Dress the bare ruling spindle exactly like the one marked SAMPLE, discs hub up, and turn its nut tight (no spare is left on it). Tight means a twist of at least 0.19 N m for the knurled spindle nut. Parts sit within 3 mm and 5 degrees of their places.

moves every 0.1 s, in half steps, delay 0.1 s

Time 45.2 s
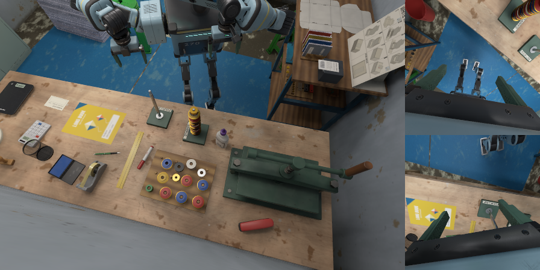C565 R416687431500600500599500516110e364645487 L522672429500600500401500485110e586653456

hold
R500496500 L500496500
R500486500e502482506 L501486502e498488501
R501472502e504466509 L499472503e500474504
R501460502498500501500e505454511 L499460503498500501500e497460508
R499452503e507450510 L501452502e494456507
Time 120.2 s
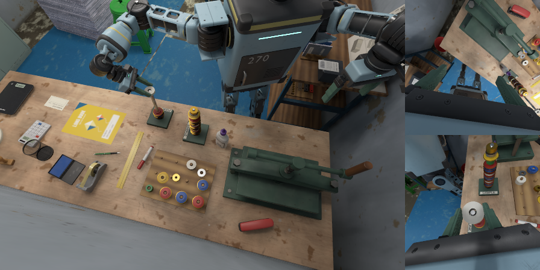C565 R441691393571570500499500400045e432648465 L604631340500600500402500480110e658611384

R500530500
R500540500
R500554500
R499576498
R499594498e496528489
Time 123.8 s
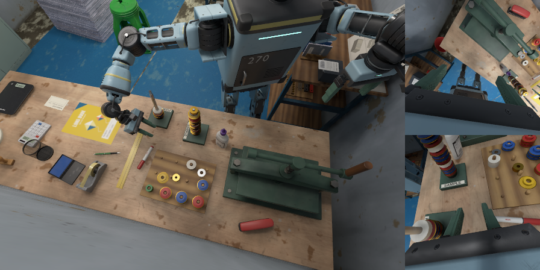C565 R439728357570571487481500402041e424657432 L604631340500600500402500480110e658611384

R526510389499516503500e506464397
R527516391499518503500
R528512389498518501500
R528510389500516500500e531504407
R528512389500516500500e535516414
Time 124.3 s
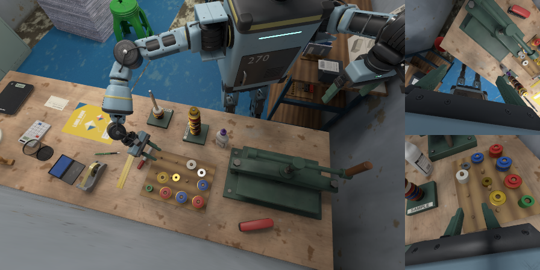C565 R447731328567571476466500406041e427651405 L604631340500600500402500480110e658611384

R530516388500518500500e541522416
R530512388498518501500e547522416
R528510393498516501500
R521508410498514501500
R516508436500510500500
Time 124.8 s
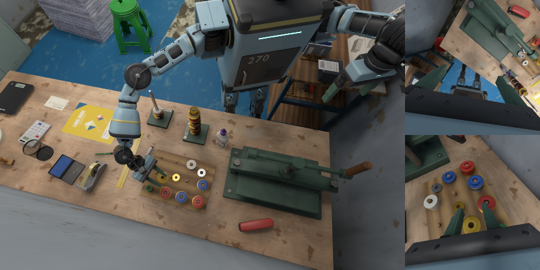C565 R455734298563570467453500412041e439656381 L604631340500600500402500480110e658611384

R508504465
R502500489
hold
R498500501
hold
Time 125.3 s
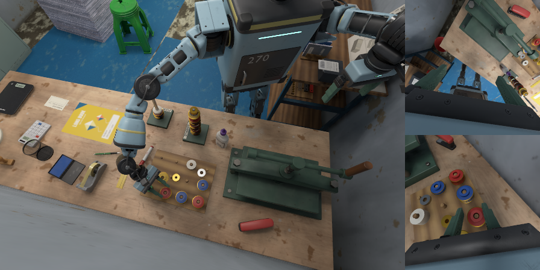C565 R458735289561570464449500414041e446660374 L604631340500600500402500480110e658611384

hold
hold
hold
R500502500
R500504500
hold
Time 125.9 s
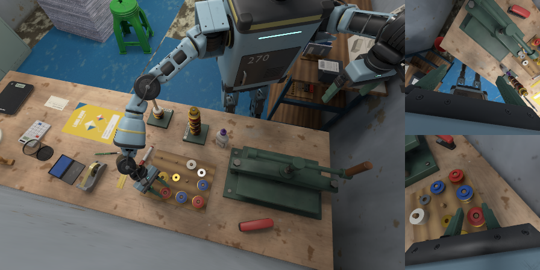C565 R458735289561570464449500414041e446660374 L604631340500600500402500480110e658611384

hold
hold
R499518498501502502500
R500536496
R500542496
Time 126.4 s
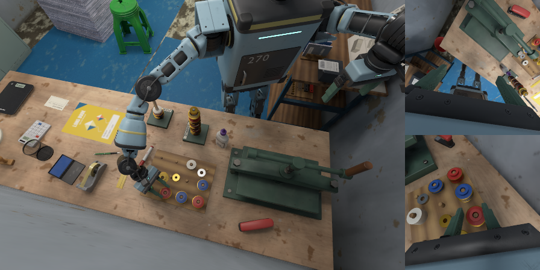C565 R458738289560571464448500414041e446661374 L604631341500600500402500480110e658611384

R499538498
R500522500
R500508500
hold
R500500500500500500480
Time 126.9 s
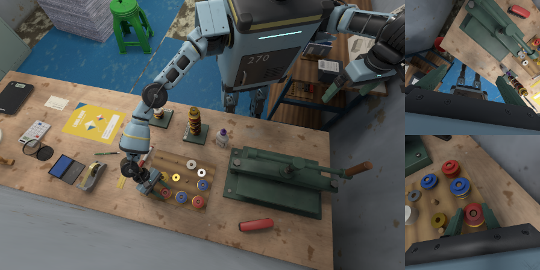C565 R458745289561571464448500414041e451668371 L604631340500600500402500480110e658611384

hold
hold
hold
R500496500
R500474500500500500492
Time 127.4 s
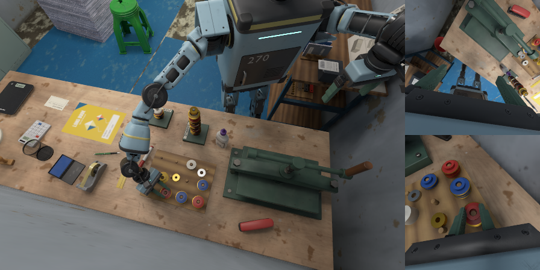C565 R458745289561571464448500414029e451668371 L604631340500600500402500480110e658611384

R501446502
R500420511500498500500
R497410527500496500500
R491420555500490500500e443438565
R488436582499484498500e443454580
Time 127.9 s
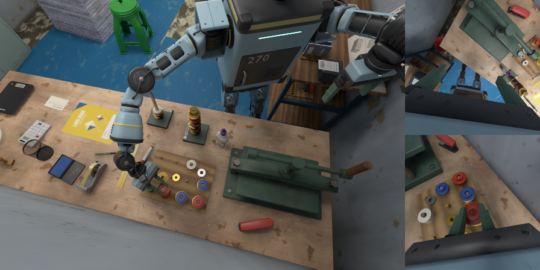C565 R457727292561571464450499413029e441655378 L604631340500600500402500480110e658611384

R487446595501482497500e447472587
R487450599502482499500
R487448599502482499500
R487450599502480499500
R486450597502480499500
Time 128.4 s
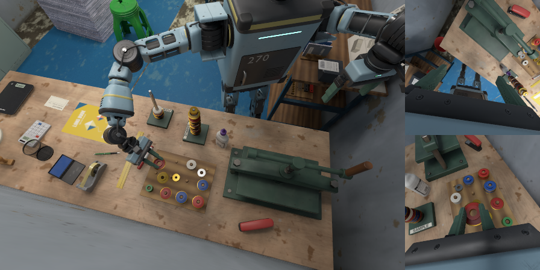C565 R453712318565571474464499407029e428649403 L604631340500600500402500480110e658611384

R486450597502480499500
R485448600499480498500
R485448600499482498500e494524579
R485448600502482499500
R484448598502480499500
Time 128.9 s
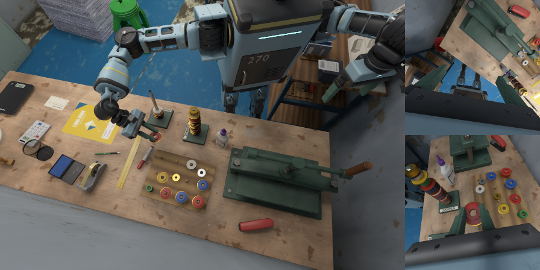C565 R449698344569571485480499402029e424653426 L604631340500600500402500480110e658611384

R484452598502480499500
R483456601502480499500e509510567
R482462605502482499500e512518566
R483472607502486499500e516502575
R482486610e520470586
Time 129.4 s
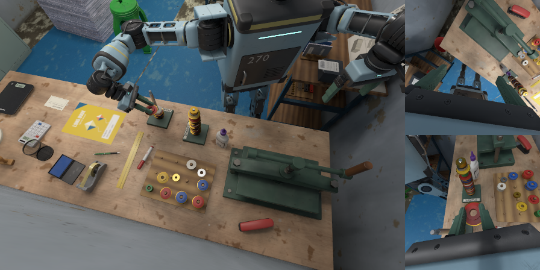C565 R445687371570571496496499400029e426657445 L604631340500600500402500480110e658611384

R482494605e525448589
R485498585e525452572
R488502563500498500500e519472550
R493502533
hold
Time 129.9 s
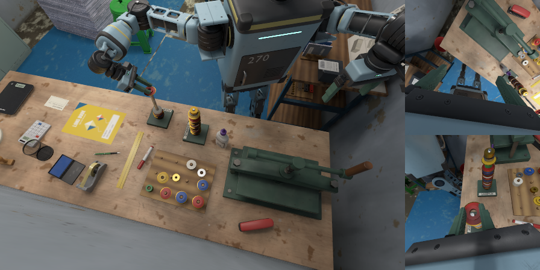C565 R441686393570571498498499400029e432648465 L604631341500600500402500480110e658611384

hold
R500500500
R500502500
R498512501
R497524499
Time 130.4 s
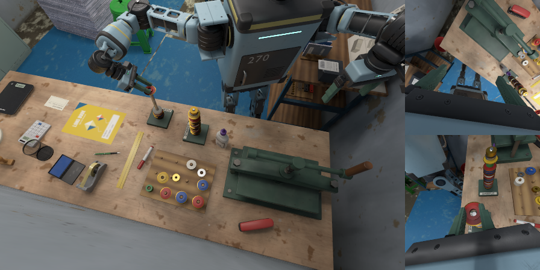C565 R441687393570571499498500400029e432648466 L604631340500600500402500480110e658611384

R497530499
R500532500
R500534500
R500540500
R499562498
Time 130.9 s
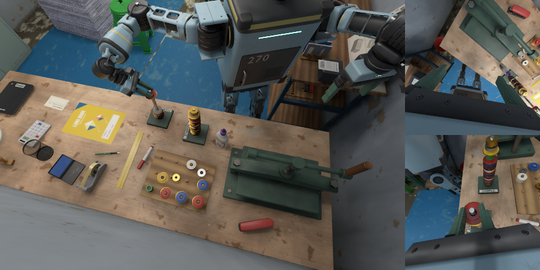C565 R441695393571571499498500400029e432650466 L604631340500600500402500480110e658611384

R499588498e498524490
R499604498e497530486
R499604498e495530482
R499588498e495524482
R499566498501500502514e497518486
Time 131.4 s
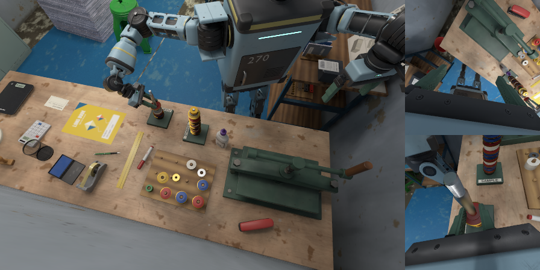C565 R441720393571570499498500400029e431656462 L603631341500600500402500480110e658611384

R499536498
hold
hold
hold
hold
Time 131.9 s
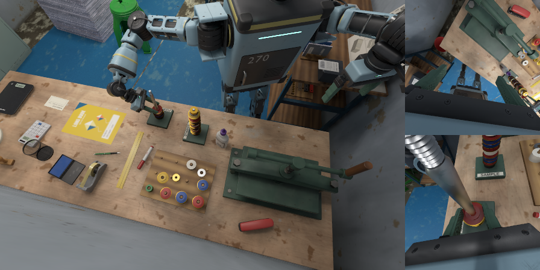C565 R441726393570571499499500400043e430659460 L604631340500600500402500480110e658611384

hold
hold
hold
R501498502
R500496500
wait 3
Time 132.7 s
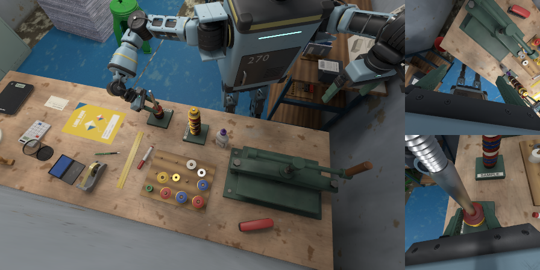C565 R441725393570571499498500400043e430658460 L604631340500600500402500480110e658611384

R490484502
R477470500500502500519
R458472490
R445482474500502500500
R458494441499506498500
